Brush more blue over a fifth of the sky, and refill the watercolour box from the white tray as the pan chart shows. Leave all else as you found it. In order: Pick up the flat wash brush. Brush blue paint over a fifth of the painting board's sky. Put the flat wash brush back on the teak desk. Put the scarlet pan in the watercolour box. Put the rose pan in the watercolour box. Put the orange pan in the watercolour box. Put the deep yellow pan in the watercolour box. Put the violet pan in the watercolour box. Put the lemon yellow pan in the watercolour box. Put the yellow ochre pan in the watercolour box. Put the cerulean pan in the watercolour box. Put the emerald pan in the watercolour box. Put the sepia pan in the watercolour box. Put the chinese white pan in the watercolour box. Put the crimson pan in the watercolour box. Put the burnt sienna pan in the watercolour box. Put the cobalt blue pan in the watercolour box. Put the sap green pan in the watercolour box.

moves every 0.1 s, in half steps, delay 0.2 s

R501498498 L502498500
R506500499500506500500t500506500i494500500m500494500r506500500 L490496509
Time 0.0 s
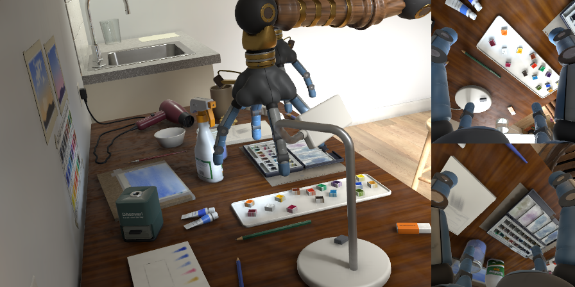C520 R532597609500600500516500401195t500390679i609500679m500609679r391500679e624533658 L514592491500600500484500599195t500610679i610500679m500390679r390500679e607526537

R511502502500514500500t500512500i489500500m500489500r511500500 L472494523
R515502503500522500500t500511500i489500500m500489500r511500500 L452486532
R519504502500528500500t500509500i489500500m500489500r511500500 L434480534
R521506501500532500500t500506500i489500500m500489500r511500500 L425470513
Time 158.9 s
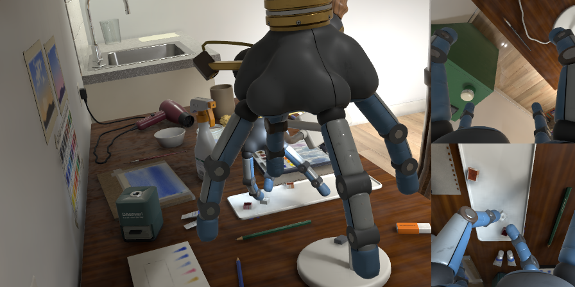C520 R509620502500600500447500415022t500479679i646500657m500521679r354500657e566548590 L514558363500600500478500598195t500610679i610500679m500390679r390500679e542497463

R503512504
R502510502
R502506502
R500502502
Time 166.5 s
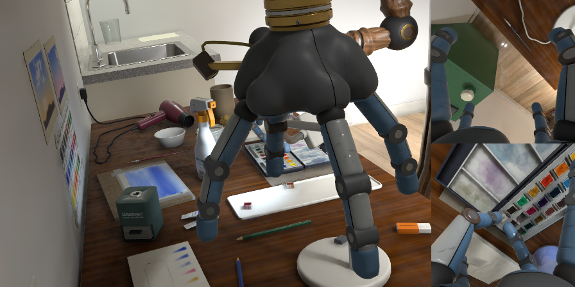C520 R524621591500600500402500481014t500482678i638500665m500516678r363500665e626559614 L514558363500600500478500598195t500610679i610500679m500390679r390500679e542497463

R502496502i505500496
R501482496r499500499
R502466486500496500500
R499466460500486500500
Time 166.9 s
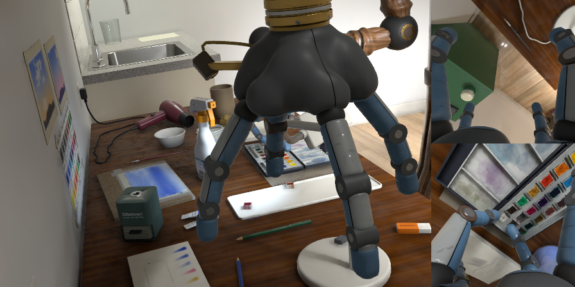C520 R524621591500600500402500481023t500479678i642500661m500521679r355500658e626559614 L514558363500600500478500598195t500610679i610500679m500390679r390500679e542497463

R499478433500478500500
R498490415500474500500
R497496405500472500500
R500502403500470500500
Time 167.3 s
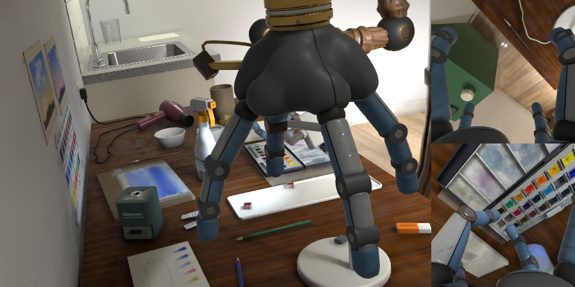C520 R524615582500600500404500472023t500479678i646500657m500521679r354500658e623559614 L514558363500600500478500598195t500610679i610500679m500390679r390500679e542497463

R502504402498470500500
R506504402498470500500
R510502403498470500500
R514504402498472500500
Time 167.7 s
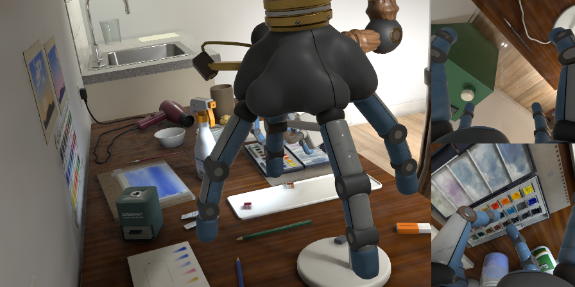C520 R524615560500600501413500451023t500479678i646500657m500521679r354500658e613560613 L514558363500600500478500598195t500610679i610500679m500390679r390500679e542497463

R517504404496472499500
R519504404496472499500
R515502404498470500500
R499502407498468500500
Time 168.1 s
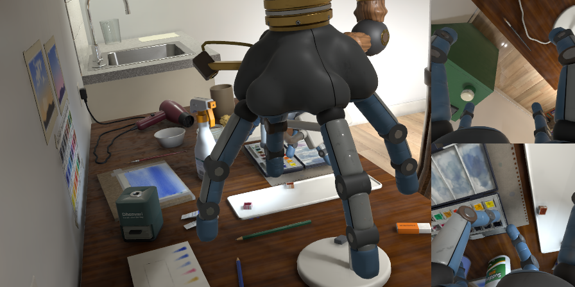C520 R527616538500600501426501433023t500479678i646500657m500521679r354500658e602559609 L514558363500600500478500598195t500610679i610500679m500390679r390500679e542497463

R479500412498468498500
R455498422496466499500e404474459
R434496434496466501500
R419496449496470501500
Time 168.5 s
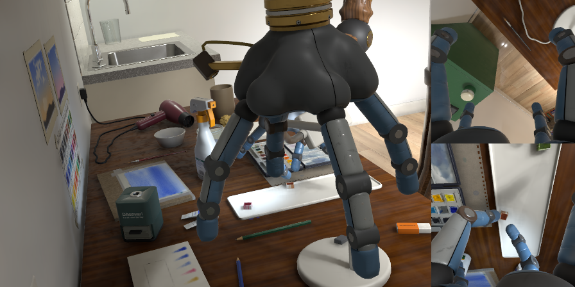C520 R527617517500600502444501417023t500479678i646500657m500521679r354500658e587557601 L514558363500600500478500598195t500610679i610500679m500390679r390500679e542497463

R416496457498472498500
R419498465498474498500
R430500471496478501500
R452510481496486501500
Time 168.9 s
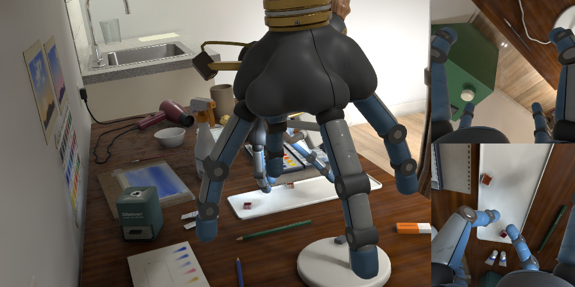C520 R511617504500600502466502406023t500479678i646500657m500521679r354500658e566548591 L514558363500600500478500598195t500610679i610500679m500390679r390500679e542497464

R472516492496492503500
R488510500
R498502502
hold
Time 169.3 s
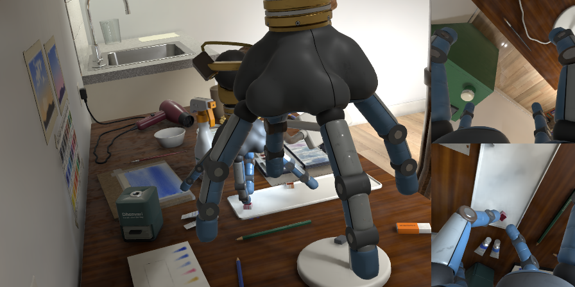C520 R499619498500600501478501402023t500479678i646500657m500521679r354500658e557542585 L514558363500600500478500598195t500610679i610500679m500390679r390500679e542497464

R500498502500500500500
hold
hold
R505506505
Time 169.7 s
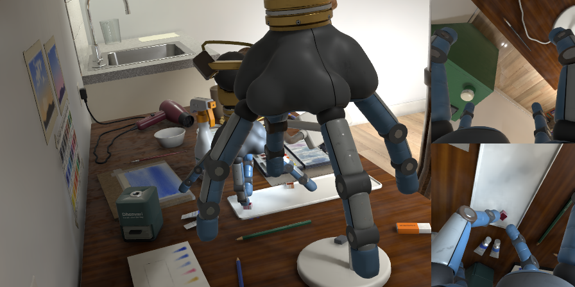C520 R499620498500600500478500402023t500479678i646500657m500521679r354500658e557542585 L514558363500600500478500598195t500610679i610500679m500390679r390500679e542497464

R505512507
R505514505
R502510502
R500506502
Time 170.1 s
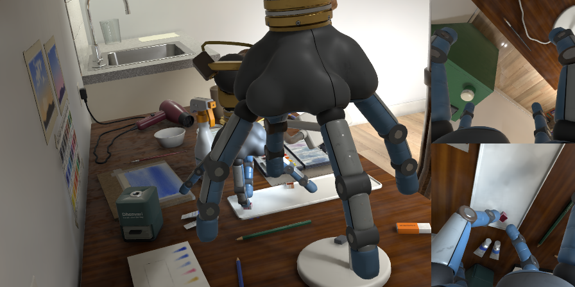C520 R499621498500600500478500402023t500479678i646500657m500521679r354500658e557542585 L514558363500600500478500598195t500610679i610500679m500390679r390500679e542497464

R500502502
hold
hold
hold
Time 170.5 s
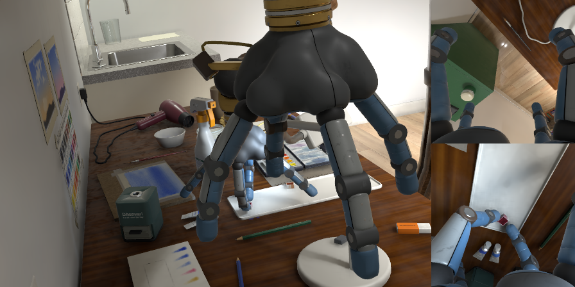C520 R499623498500600500478500402023t500479678i646500657m500521679r354500658e557542585 L514558363500600500478500598195t500610679i610500679m500390679r390500679e542497463

Rt500504500m500495500
hold
Rt500504500m500495500
Rt500504500m500495500
Rt500504500m500495500
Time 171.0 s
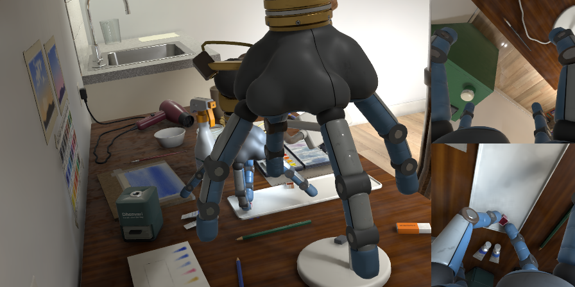C520 R499624499500600500478500402016t500482679i646500657m500517679r354500658e558542585 L514558363500600500478500598195t500610679i610500679m500390679r390500679e542497464

Rt500504501m500495500
Rt500501499i499500501m500496498
Rt500504497i497500503m500492495r504500503
Ri495500504r506500505
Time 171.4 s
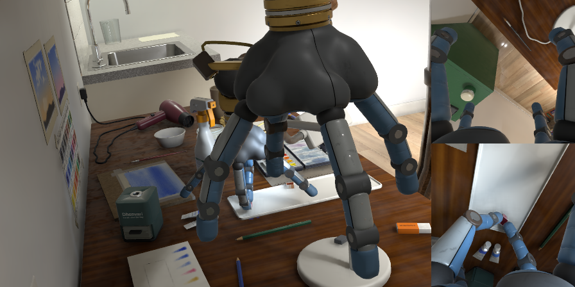C520 R499623498500600500478500402009t500485680i646500657m500514680r354500658e558542585 L514558363500600500478500598195t500610679i610500679m500390679r390500679e542497464

Rt500506497i495500504m500492496r508500506
Ri496500503m500494498r506500505
Rt500504499i493500505m500494497r507500505
Ri492500506m500493496r506500505
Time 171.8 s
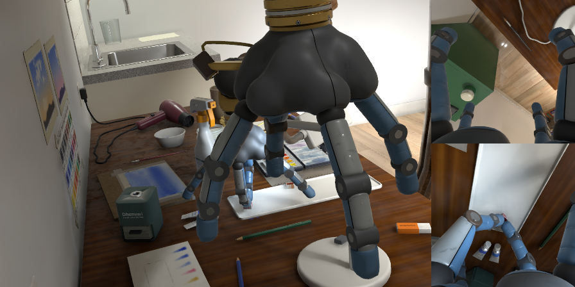C520 R499623498500600500478500402000t500490676i641500662m500508676r361500663e557542585 L514558363500600500478500598195t500610679i610500679m500390679r390500679e542497463

R503492504t500505498i492500506m500492495r508500505
R503476504t500505497i492500505m500491494r507500505
R515464508500504500500t500506496i493500504m500490494r506500504
R537460516500512500500t500507495i493500504m500489493r506500503
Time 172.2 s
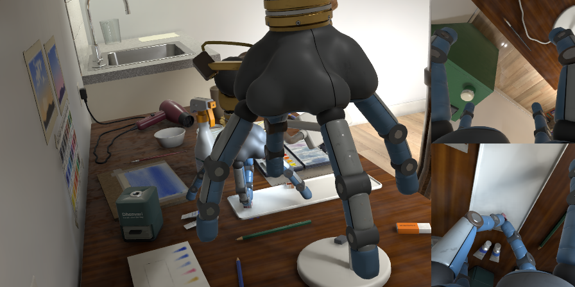C520 R499622499500600500478500402000t500490677i633500668m500508676r369500669e558542585 L514558363500600500478500598195t500610679i610500679m500390679r390500679e542497463

R561468526500520500500t500508495i494500504m500488492r505500503
R581486535500528500500t500509495i493500504m500487492r505500503
R588502542500532500500i494500503m500485491r506500503
R585508551502534500500t500510494i495500502
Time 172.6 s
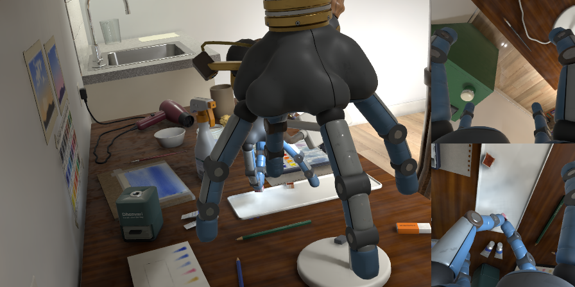C520 R509615503500600500467499406000t500490677i625500673m500507676r375500673e564547590 L514558363500600500478500598195t500610679i610500679m500390679r390500679e542497463

R569508564502534498500i495500502r504500502
R549504577502534498500r504500502
R526498587502534500500
R506494596502532500500
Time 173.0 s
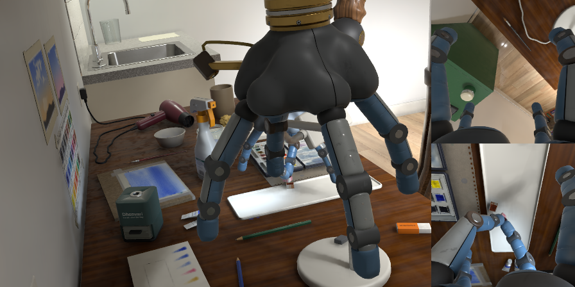C520 R525616515500600499444499417000t500490677i618500676m500507677r381500676e583556600 L514558363500600500478500597195t500610679i610500679m500390679r390500679e542497463

R491492603502530500500
R484492602502530500500
R484492602502530500500
R487494604502532500500
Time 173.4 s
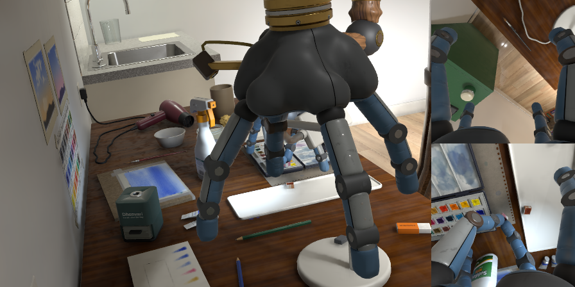C520 R525614536500600499426499433000t500490677i617500676m500507677r384500677e599559608 L514558363500600500478500598195t500610679i610500679m500390679r390500679e542497463

R487494604502534500500
R489496603502534500500
R488498601502534500500
R490500601502532500500
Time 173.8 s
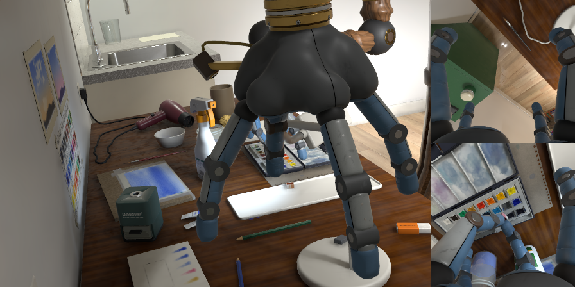C520 R522613558500600499411500453000t500490677i617500676m500507677r384500677e609560612 L514558363500600500478500598195t500610679i610500679m500390679r390500679e542497463

R491508591502530500500
R494518576502526500500
R496524551502518502500
R498528525
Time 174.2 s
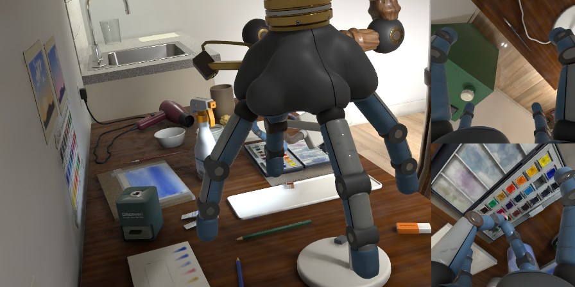C520 R519614579500600499403500476000t500490677i617500676m500507677r384500677e616560614 L514558363500600500478500598195t500610679i610500679m500390679r390500679e542497463

R500524510
hold
hold
hold
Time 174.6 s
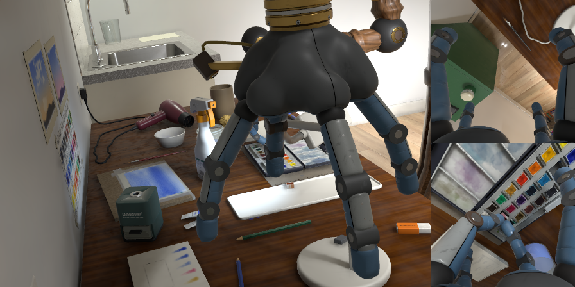C520 R518620584500600500402500481000t500490677i617500676m500507677r384500677e618560614 L514558363500600500478500598195t500610679i610500679m500390679r390500679e542497463

R502502502
R500504502
R500504502
R500504502
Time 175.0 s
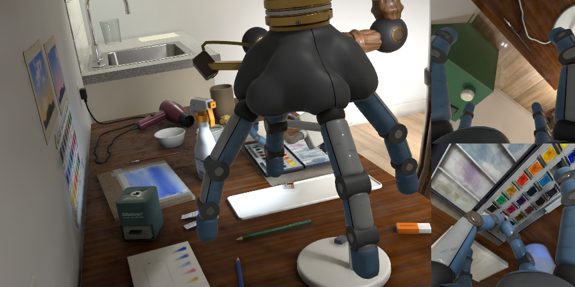C520 R519620583500600500402500481000t500490677i617500676m500507677r384500677e618560614 L514558363500600500478500598195t500610679i610500679m500390679r390500679e542497463

hold
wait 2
R503500504
R503502504
R500504502
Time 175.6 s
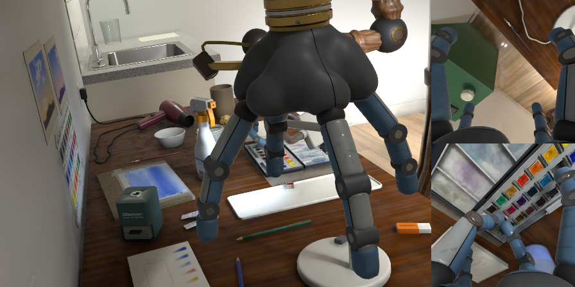C520 R518621583500600500402500481000t500490677i617500676m500507677r384500677e618560614 L514558363500600500478500598195t500610679i610500679m500390679r390500679e542497463

R500504502
hold
hold
Ri499500501
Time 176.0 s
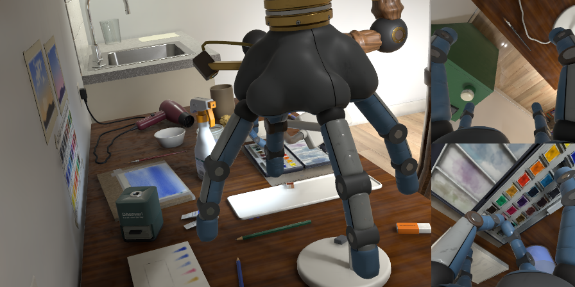C520 R518622584500600500402500481000t500490677i617500676m500507677r384500677e619560614 L514558363500600500478500598195t500610679i610500679m500390679r390500679e542497463

Rt500505496i507500497m500492494r493500496
Rt500496500i517500491m500504499r483500491
Rt500490502i522500487m500513502r478500487
Rt500490502i519500487m500515503r480500487
Ri514500489m500511503r487500490
Rr491500492
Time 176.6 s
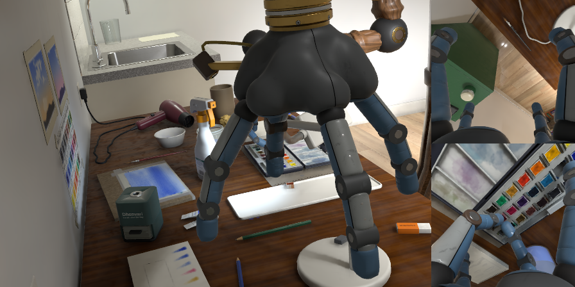C520 R518622584500600500402500481004t500486677i631500669m500510676r369500669e619560614 L514558363500600500478500598195t500610679i610500679m500390679r390500679e542497463

hold
R502496502i502500498r496500496
R504480497500498500500r495500496
R504464489500492500500r497500497
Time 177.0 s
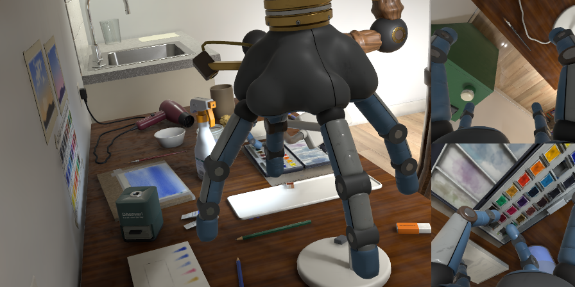C520 R518622584500600500402500481022t500479679i645500659m500521679r358500661e619560614 L514558363500600500478500598195t500610679i610500679m500390679r390500679e542497463

R508468472500482500500r496500497
R511478458500474500500r499500499
R514490449500468498500
R517498444500464498500
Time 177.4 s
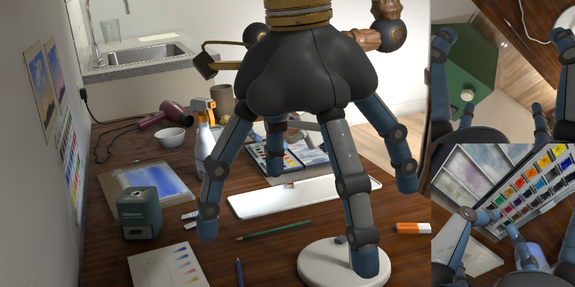C520 R519616580499600500403499474022t500479679i646500658m500521679r355500658e618560614 L514558363500600500478500598195t500610679i610500679m500390679r390500679e542497463

R518500438500464500500r498500498
R518500434498464500500
R521500430498464500500
R524500425500464500500
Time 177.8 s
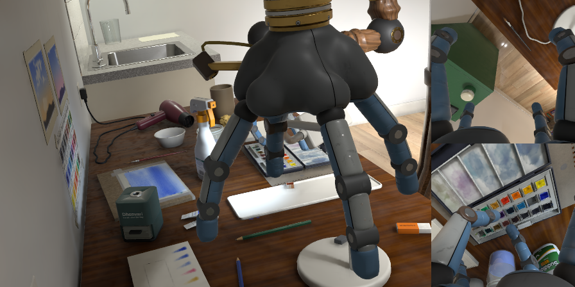C520 R523615567500600501414500450022t500479679i646500658m500521679r356500660e615560614 L514558363500600500478500598195t500610679i610500679m500390679r390500679e542497463

R525500419500464500500
R526500415498464500500
R524500415498464500500
R519498420498464498500
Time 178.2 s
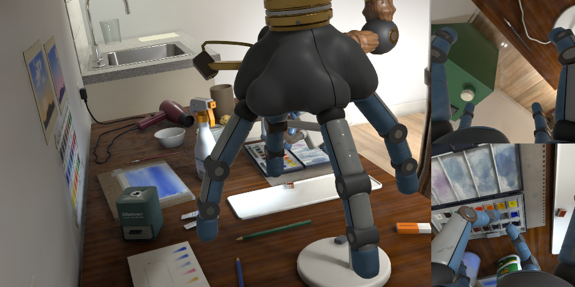C520 R528615550500600501431501427022t500479679i646500658m500521679r356500659e611560612 L514558363500600500478500598195t500610679i610500679m500390679r390500679e542497463

R510500427498464498500
R502500437498464500500
R490500449498464500500
R483500460498464498500
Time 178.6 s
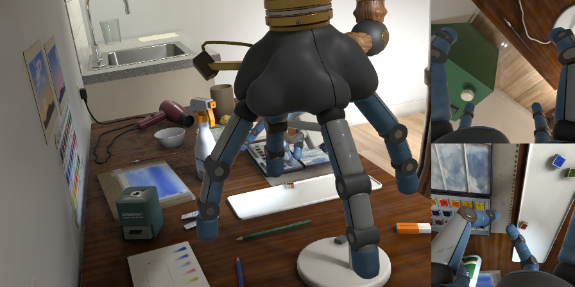C520 R532615532500600501454501411022t500479679i646500658m500521679r356500659e602559608 L514558363500600500478500598195t500610679i610500679m500390679r390500679e542497463

R479504469498468498500
R479508473498474500500
R485516482498480500500
R492520491498488500500
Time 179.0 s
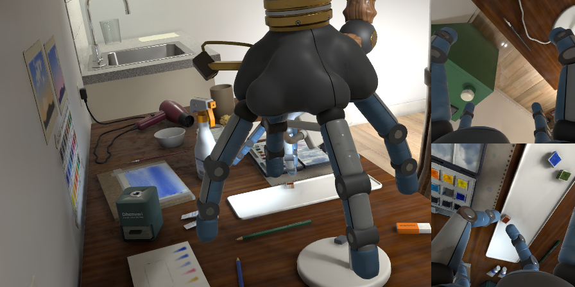C520 R529616522500600501480501402022t500479679i646500658m500521679r356500659e592558604 L514558363500600500478500598195t500610679i610500679m500390679r390500679e542497463

R497512496
R500502500
hold
hold
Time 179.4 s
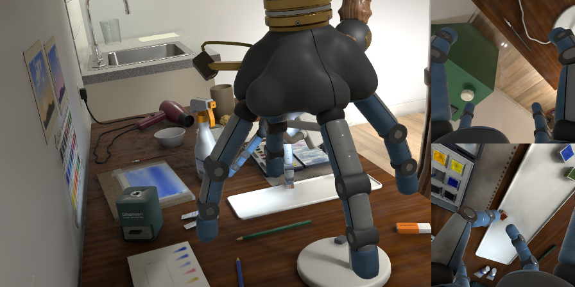C520 R526620518500600501490501400022t500479679i646500658m500521679r356500659e588557602 L514558363500600500478500598195t500610679i610500679m500390679r390500679e542497463

R503506506
R503512506
R503514506
R503510504
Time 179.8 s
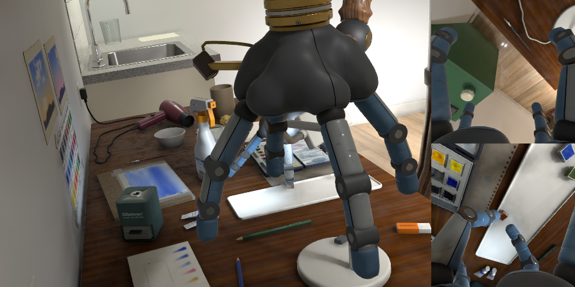C520 R526621519500600500490500401022t500479679i646500658m500521679r356500659e589557602 L514558363500600500478500598195t500610679i610500679m500390679r390500679e542497463

R502506502
R500502502
R500500502
hold
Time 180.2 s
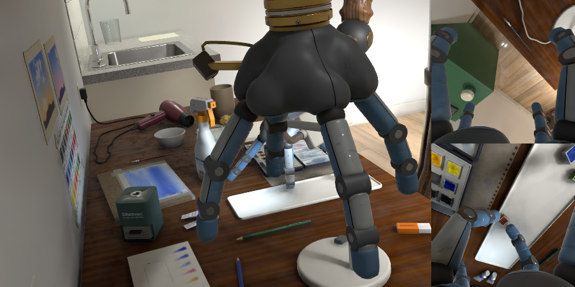C520 R527623519500600500490500401022t500479679i646500658m500521679r356500659e590557603 L514558363500600500478500598195t500610679i610500679m500390679r390500679e542497463

hold
Rt500505500m500495500r498500498
hold
Rt500505500m500495500
Rt500505500m500495500
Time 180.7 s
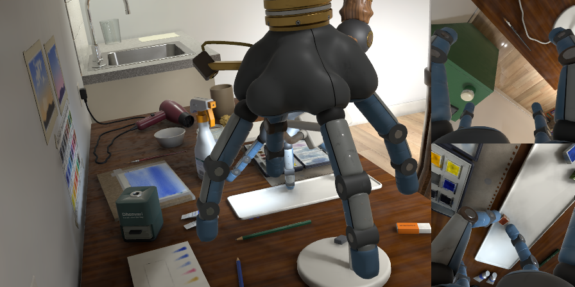C520 R526623519500600500490500401018t500481679i646500658m500519679r356500660e590557602 L514558363500600500478500598195t500610679i610500679m500390679r390500679e542497463

Rt500505500m500495500
Rt500505500m500495500
Rt500502498m500495497r498500498
Rt500504496i496500504m500492494r500500499
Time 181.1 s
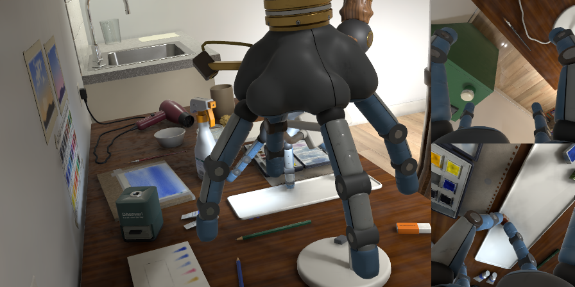C520 R526623519500600500490500401008t500486679i646500658m500515680r357500660e590557602 L514558363500600500478500598195t500610679i610500679m500390679r390500679e542497463

Rt500506496i494500505m500490494r502500501
Rt500506498i492500506r502500501
Rt500504499m500493498r500501500
Rt500504499i492500506m500492497r499500499
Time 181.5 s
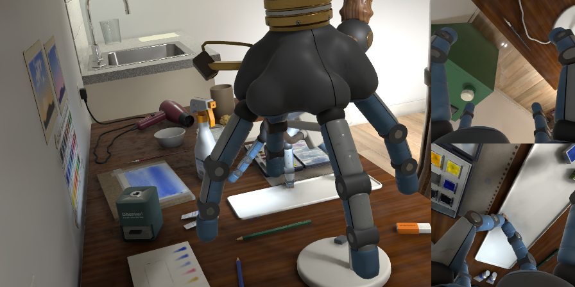C520 R526623519500600500490500401000t500491676i641500661m500509676r362500664e590557602 L514558363500600500478500598195t500610679i610500679m500390679r390500679e542497463

Rt500505498i494500504m500491496r499500499
R502492502t500506497i494500504m500491494
R503476504t500507496i492500505m500490493r499500499
R505464507500506500500t500508495m500489492r499500499
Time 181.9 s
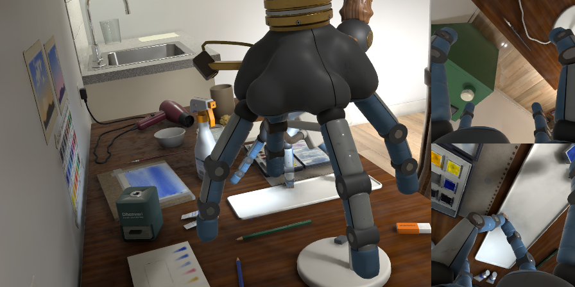C520 R526623519500600500490500401000t500491678i633500667m500508677r367500668e590557602 L514558363500600500478500598195t500610679i610500679m500390679r390500679e542497463

R513462516500516500500i494500504m500487492r499500499
R520472525500524500500t500509494i493500504r499500499
R528490532500530500500t500510494i493500504m500485491r498500499
R525504539500534500500i493500503m500484490r498500499
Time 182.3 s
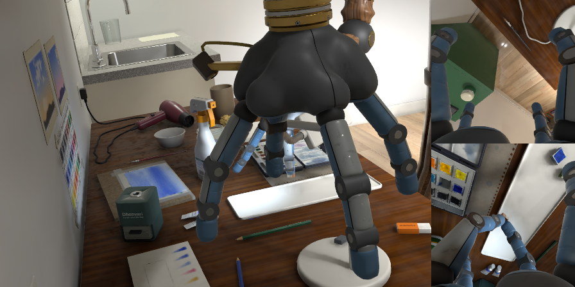C520 R528616521500600500482500402000t500491678i626500672m500508677r371500671e591558603 L514558363500600500478500598195t500610679i610500679m500390679r390500679e542497463

R516508546500536500500
R505504556500536500500i496500502r501500500
R496500563502534500500
R486496573502534500500
